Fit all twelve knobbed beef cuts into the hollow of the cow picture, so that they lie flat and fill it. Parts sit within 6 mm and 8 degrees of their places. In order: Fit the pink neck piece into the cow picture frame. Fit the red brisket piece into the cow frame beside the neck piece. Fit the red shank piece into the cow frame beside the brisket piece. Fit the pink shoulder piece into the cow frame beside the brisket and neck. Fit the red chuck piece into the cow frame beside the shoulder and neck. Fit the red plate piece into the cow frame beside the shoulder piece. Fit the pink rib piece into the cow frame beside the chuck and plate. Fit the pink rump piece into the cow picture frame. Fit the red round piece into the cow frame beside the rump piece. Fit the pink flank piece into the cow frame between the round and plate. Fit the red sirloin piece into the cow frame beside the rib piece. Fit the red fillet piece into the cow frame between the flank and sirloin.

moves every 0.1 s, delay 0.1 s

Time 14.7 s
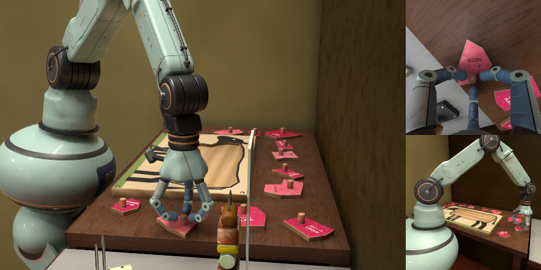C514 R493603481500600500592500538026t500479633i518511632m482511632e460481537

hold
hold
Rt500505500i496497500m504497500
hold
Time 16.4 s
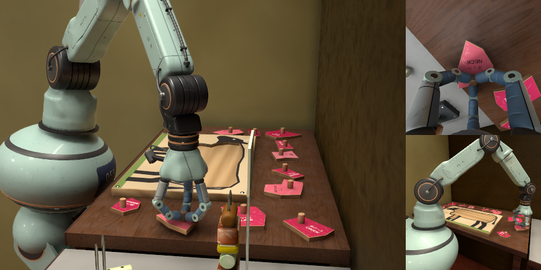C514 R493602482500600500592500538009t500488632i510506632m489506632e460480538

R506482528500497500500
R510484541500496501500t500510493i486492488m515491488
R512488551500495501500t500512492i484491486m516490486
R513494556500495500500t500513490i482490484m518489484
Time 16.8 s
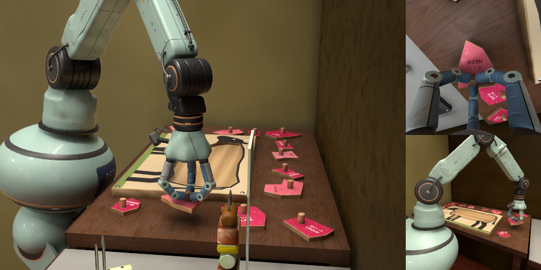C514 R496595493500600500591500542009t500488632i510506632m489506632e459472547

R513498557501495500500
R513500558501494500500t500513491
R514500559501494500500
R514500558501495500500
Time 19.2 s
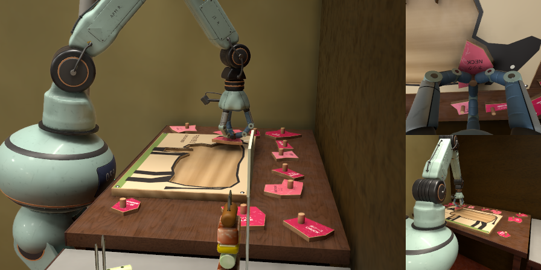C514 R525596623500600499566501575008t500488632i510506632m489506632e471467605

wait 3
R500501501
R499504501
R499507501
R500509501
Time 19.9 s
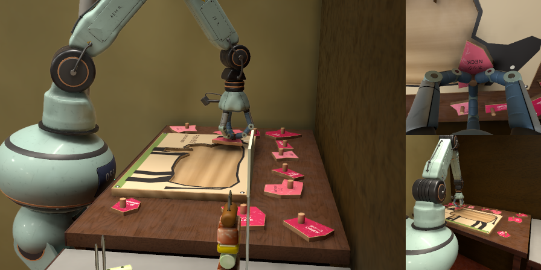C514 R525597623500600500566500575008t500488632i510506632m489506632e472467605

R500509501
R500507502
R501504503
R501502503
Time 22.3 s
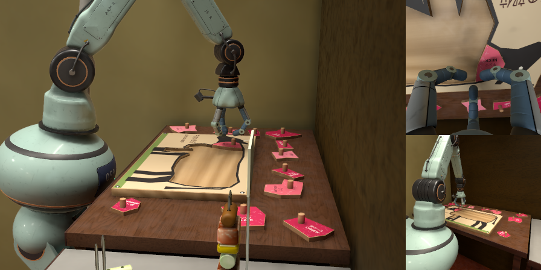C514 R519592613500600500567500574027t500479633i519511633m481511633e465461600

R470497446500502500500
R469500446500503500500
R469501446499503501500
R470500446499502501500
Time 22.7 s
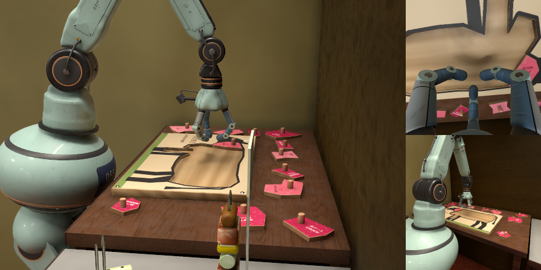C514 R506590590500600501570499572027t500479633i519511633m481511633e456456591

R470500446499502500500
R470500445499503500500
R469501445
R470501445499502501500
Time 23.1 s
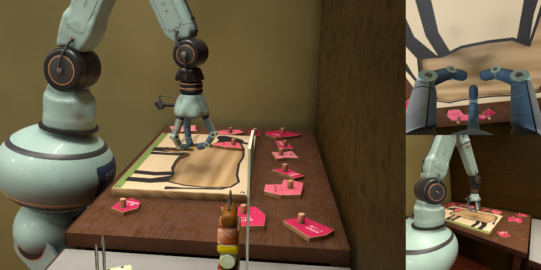C514 R493590566500600501573499569027t500479633i519511633m481511633e449453583

R471500446499503501500
R470500445
R470500445499502500500
R470502444499503501500
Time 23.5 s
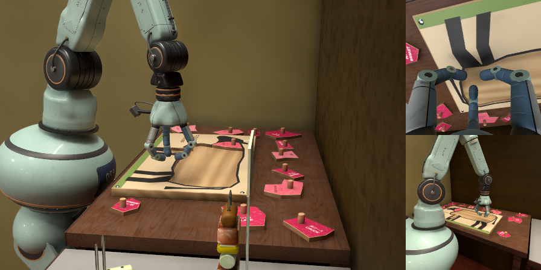C514 R480590542500600501575499567027t500479633i519511633m481511633e446453575

R470504445
R471508446499502501500
R473511449499502500500
R478514457499502500500
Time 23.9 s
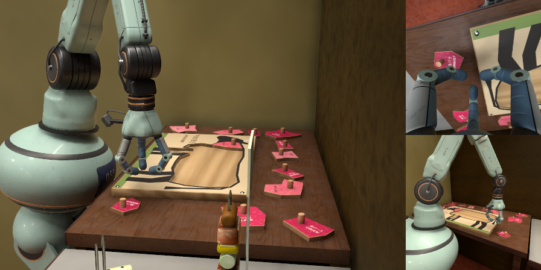C514 R467592518500600501577499564027t500479633i519511633m481511633e444456562

R484515469
R491513482499501501500
R496509492
R499505498
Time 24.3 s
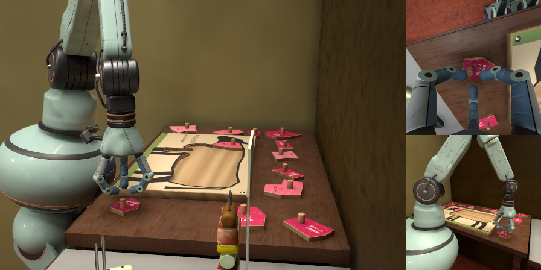C514 R459597505500600501578499562027t500479633i519511633m481511633e444462551

hold
hold
hold
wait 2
R500503500
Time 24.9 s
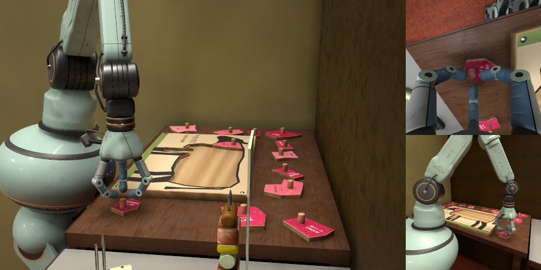C514 R459599504500600500578500562027t500479633i519511633m481511633e445462550

R500507500
R500510499
R499510500
R500508500
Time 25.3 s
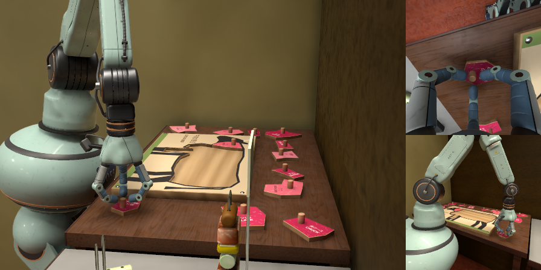C514 R459602504500600501578500562027t500479633i519511633m481511633e445464548

R500505500
R500503500
hold
R500500500
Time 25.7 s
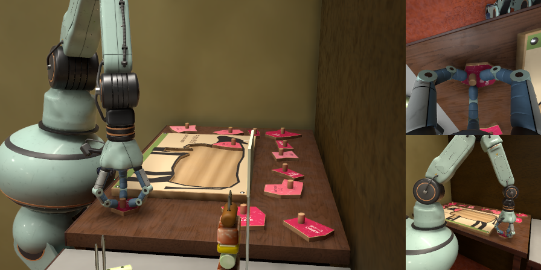C514 R459604504500600500578500562027t500479633i519511633m481511633e446465546

hold
Rt500506500i496498500m505497500
hold
Ri495498500
Rt500504500i495497500m505497500
Rt500504500i496497500m505497500
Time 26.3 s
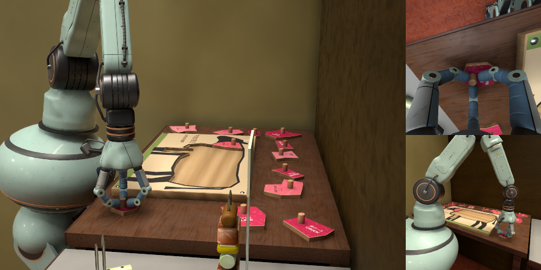C514 R459604504500600500578500562017t500484633i515509633m485509633e446465546

Rt500504500i496497500m505497500
Rt500499500i498499500m501500500
Rt500505496i492496495m508495494
Rt500511492i486492488m515491487
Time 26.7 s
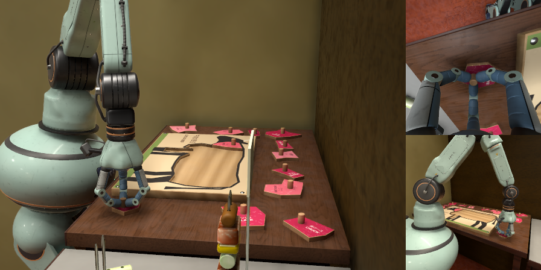C514 R459604504500600500578500562011t500486633i512507633m488507634e446465546

Rt500513490i484491485m517490484
R500499500t500510493i487493489m514492489
R500496500i487493490m513492489
R500491501
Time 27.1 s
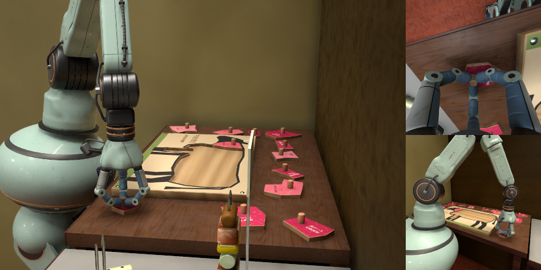C514 R459604504500600500578500562008t500488632i511506632m489506632e446465546

R501485504500498500500
R503481509500496500500
R508479521500490500500
R513479534499484501500
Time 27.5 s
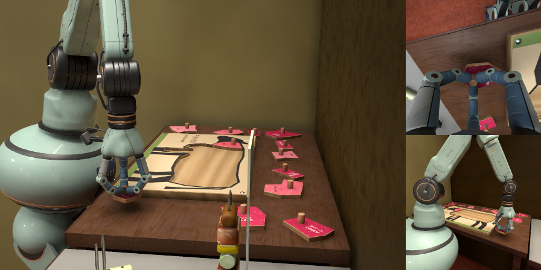C514 R460597507500600500575500566008t500488632i511506632m489506632e444461551

R518483547499478501500
R521489555500474501500
R522495559500472501500t500511492i486492488m515491487
R522499559500472501500t500512491i484491486m517490485
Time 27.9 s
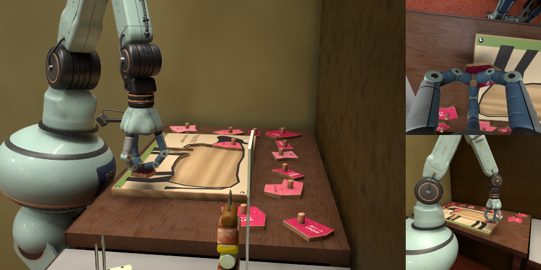C514 R468590528498600498548503587008t500488632i511506632m489506632e443454567

R522500559500472501500t500514490i482490484m518489483
R522500559500472501500
R523500559501472501500
R523500559501471502500
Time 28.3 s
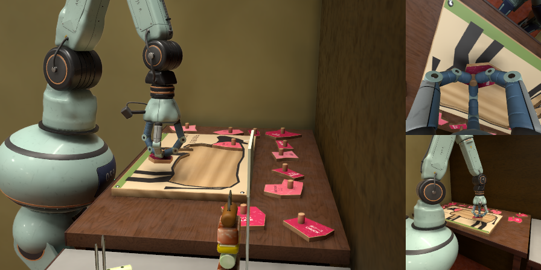C514 R478590554497600495507505600008t500488632i511506632m489506632e443451580

R523500559501472502500
R523501559501472502500
R523501559501472502500
R523501559501472502500
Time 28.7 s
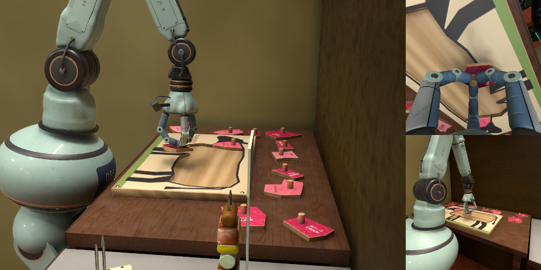C514 R487590580496600494465505594008t500488632i511506632m489506632e446451588

R524502560501472502500
R524504559501472502500
R522508556501474503500
R520510551502476503500
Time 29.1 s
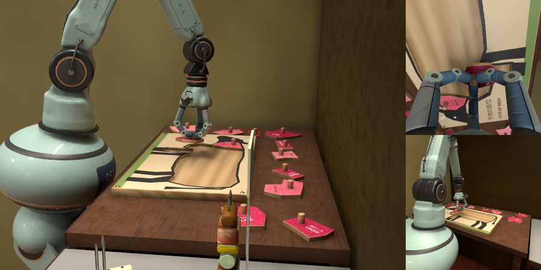C514 R497591606495600491429503571008t500488632i511506632m489506632e453454597

R516511539502482502500
R510510526501488501500
R505508513501494500500
R502506504501498500500t500512491i484490486m517489485
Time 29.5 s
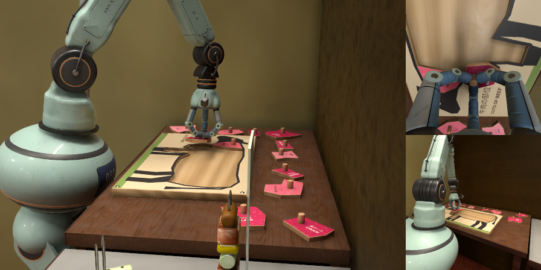C514 R503595621494599491415500552008t500488632i511506632m489506632e461460606

Rt500509494i488492490m513491489
R501501500
hold
hold
hold
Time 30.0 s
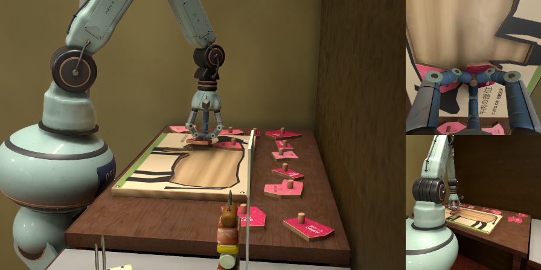C514 R503596621495599491414500551008t500488632i511506632m489506632e463461606

R499502499501500500500
R499504499
R499506500501501500500
R500506501
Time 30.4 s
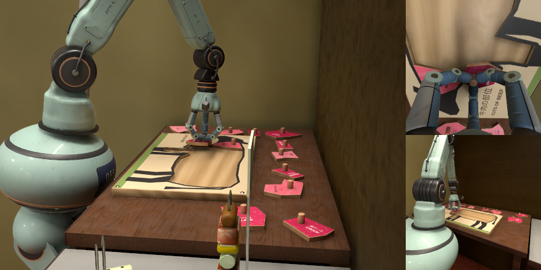C514 R503598621495600493414499552008t500488632i511506632m489506632e463461606

R500504502500499500500
R500503503501498500500
R500503502503498499500
R499504499505500497500
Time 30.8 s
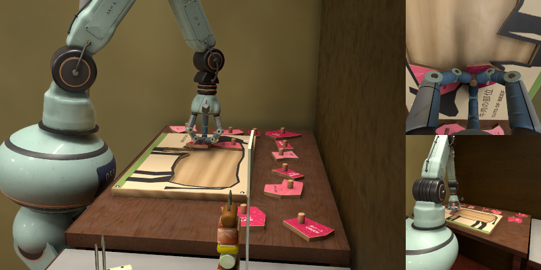C514 R503600622495600494414499550008t500488632i511506632m489506632e465462607

R498504499506501496500t500510493i487492489m514491488
R498504500505502497500t500509494i488492490m513491489
R498502500503502498500
R499501500
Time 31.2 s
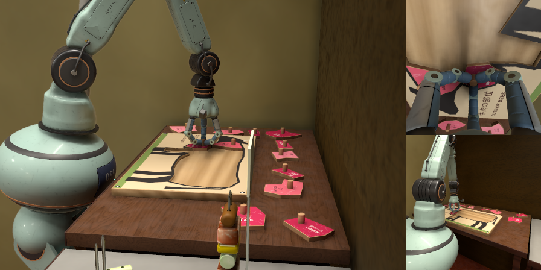C514 R502601622499600501415499552008t500488632i511506632m489506632e464461605

hold
Rt500511493i486492488m515491487
Rt500509494i488493491m512492490
Rt500503498i496497497m505497497
Rt500499500i501500500m499500500
Rt500497500i503502500m497502500
Rt500495500i504503500m496503500
Rt500491501i507505500m492505500
Rt500493500m494504500
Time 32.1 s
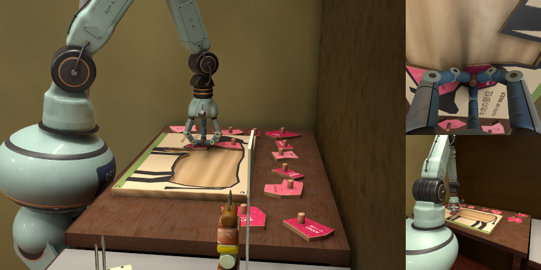C514 R502601622500600502415499552014t500484632i513507632m487507632e464461605

Rt500497500i504502501m496502500
hold
hold
hold
R500497500
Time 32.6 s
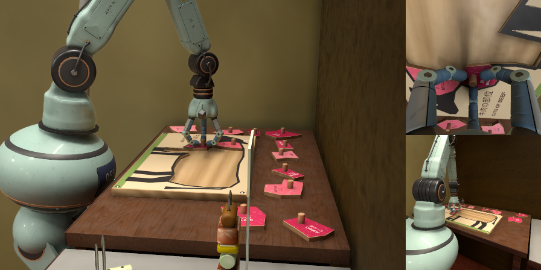C514 R502601622500600502415499552027t500479632i519511633m481511632e464461605

R501493499
R502488497
R506486494
R515484486
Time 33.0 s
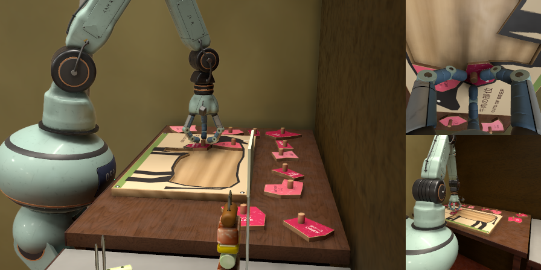C514 R503598621500600502415499552027t500479632i519511633m481511632e462460604

R524485477
R533488468
R539492462
R541496461499500500500
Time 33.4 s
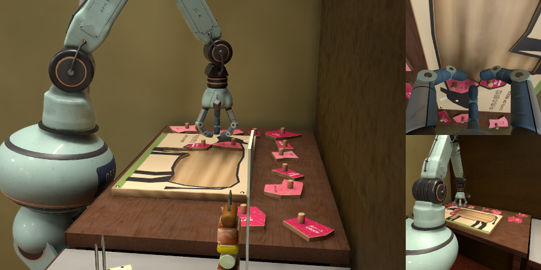C514 R515592610500600502415499552027t500479632i519511633m481511632e461459599

R541499461
R542500459
R541501459
R541502460
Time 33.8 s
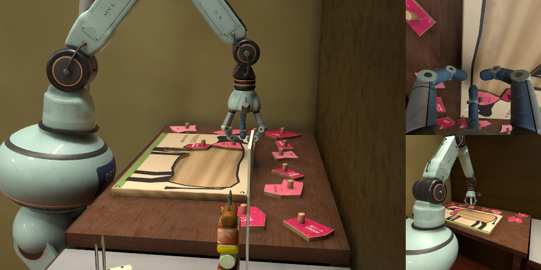C514 R533591592499600502415498552027t500479632i519511633m481511632e470465592

R541505460
R539508462
R536511466
R526512475498500499500
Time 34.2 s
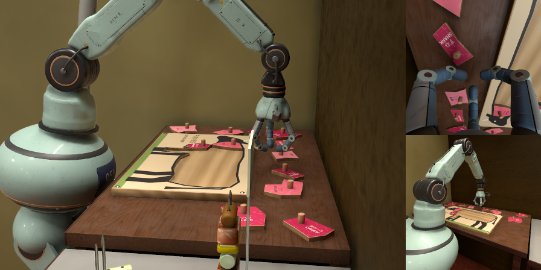C514 R550594575499600502415498552027t500479632i519511633m481511632e481475584

R517512483
R509508492
R503506498500500500500
R500503500
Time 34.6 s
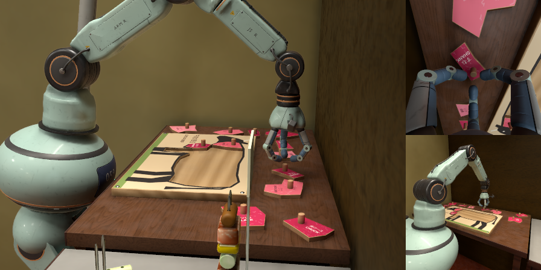C514 R557598569500600500415499552027t500479632i519511633m481511632e487484581

hold
hold
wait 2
R500503500
R500507500
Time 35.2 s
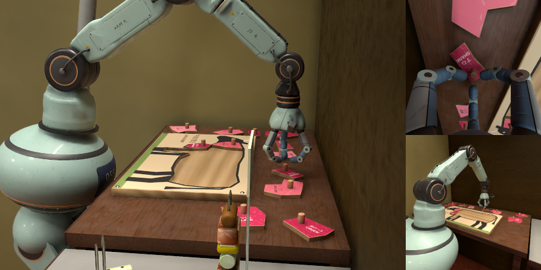C514 R557599569499600501415499552027t500479632i519511633m481511632e487484581

R500510501
R500511501
R500509500
R500506500
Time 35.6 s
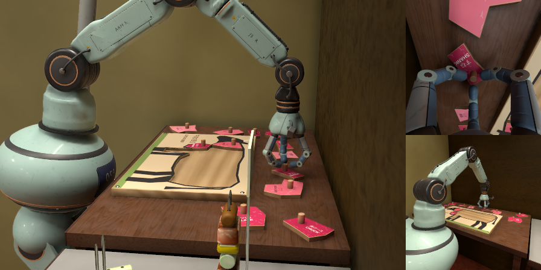C514 R557603569499600501415499552027t500479632i519511633m481511632e489486580

hold
R500501500
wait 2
Rt500505500i495498500m504498500
hold
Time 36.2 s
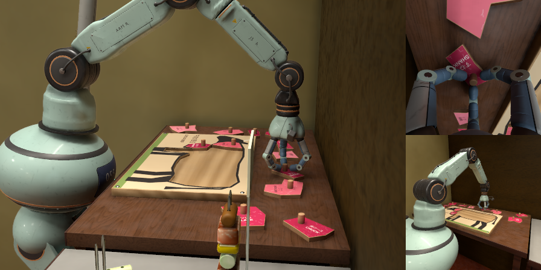C514 R557604569499600501415499552027t500479632i519511633m481511632e489487580

Rt500505500i495498500m504498500
Rt500504500i495497500m504498500
Rt500503500i495497500m504498500
Rt500503500i495497500m504498500
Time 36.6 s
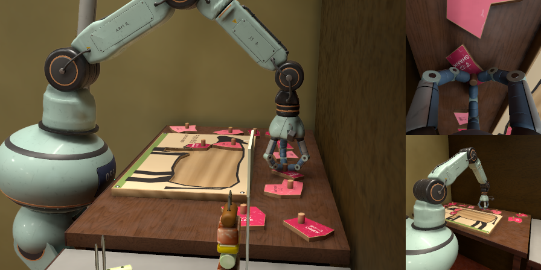C514 R557604569499600501415499552016t500485632i514508633m485508633e489487580

Rt500499500i500499499m504497500
Rm504497500
Rt500505497i492495494m507496495
Rt500511493i485492489m511494490
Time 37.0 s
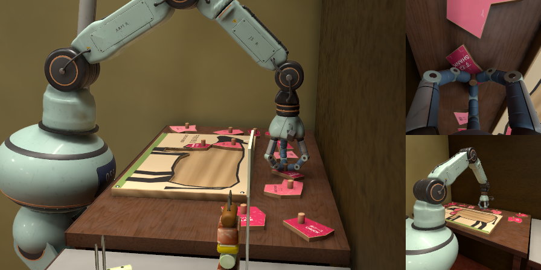C514 R557604569499600501415499552012t500485633i512507633m489506633e489487580

R500499500t500512492i484492488m512494489
R500495500t500511493i486492489
R499491500i486491490
R497485501500502500500
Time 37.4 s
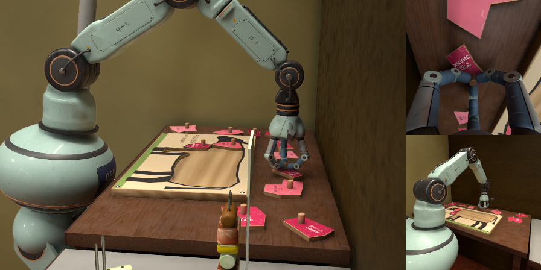C514 R557603569499600501415499552008t500487632i510506632m490506632e489486580

R495480503500505500500
R488477508499512500500
R479478513499519500500
R472483517498526500500i486490489m513493490
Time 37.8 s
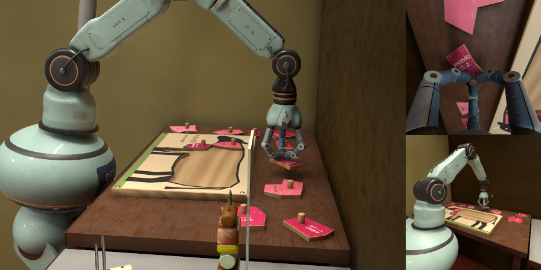C514 R554595570500600500420500560008t500487632i510506632m490506632e485480582

R468488519498531500500t500512491i484489486m514492487
R467494520498532500500t500514490i482488484m516491485
R466499521498533500500m517491485
R465501521498534500500
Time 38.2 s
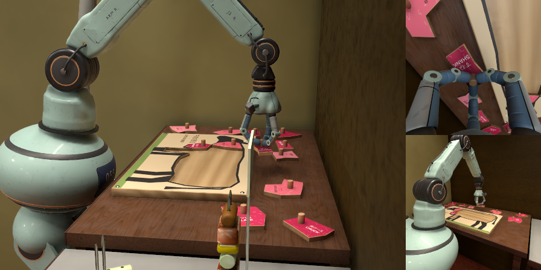C514 R541590578500600497453503588008t500487632i510506632m490506632e475469587

R465500521499534500500
R466500521499533499500
R465500521498533499500
R466500521498533499500
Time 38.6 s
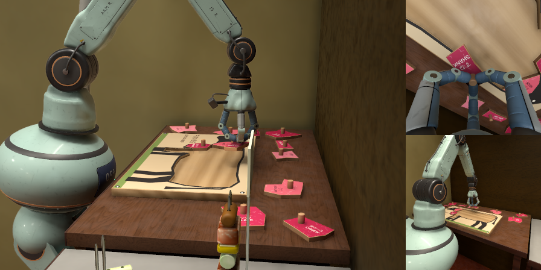C514 R525590588499600495502505600008t500487632i510506632m490506632e467462591

R466500521498534499500
R465500521498535498500
R466501521498534498500
R466502521498533498500
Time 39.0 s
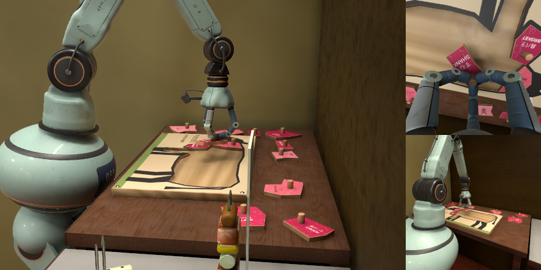C514 R510590597499600492551508586008t500487632i510506632m490506632e458457595

R466504520498533497500
R467507519498532497500
R471510518499529498500
R478510514499522498500
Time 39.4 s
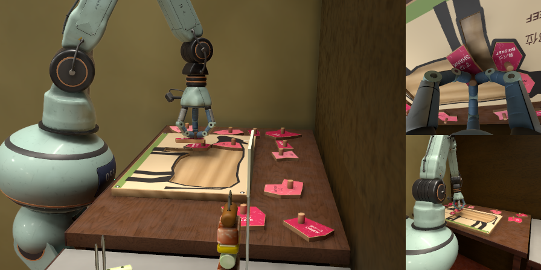C514 R495592606499599489586507551008t500487632i510506632m490506632e453454599

R486510508499514499500
R493508504500508500500t500513490i484488486m515492486
R498505502t500510493i488490490m512494490
R500503500
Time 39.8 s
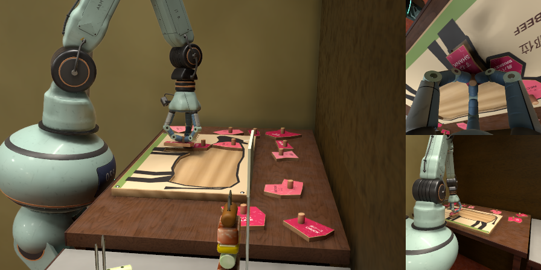C514 R488596610498599488595506529008t500487632i510506632m490506632e454455602

hold
hold
hold
hold
R501501500502499499500
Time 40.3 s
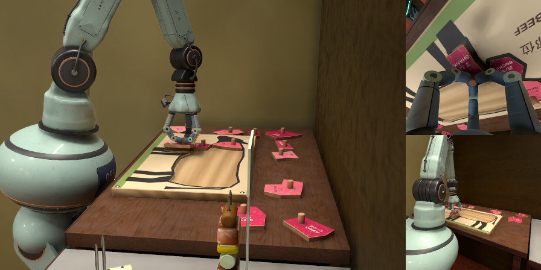C514 R488596610497599488596506529008t500487632i510506632m490506632e455455602

R502502499503497499500
R502504499
R500506500501499500500
R500505502
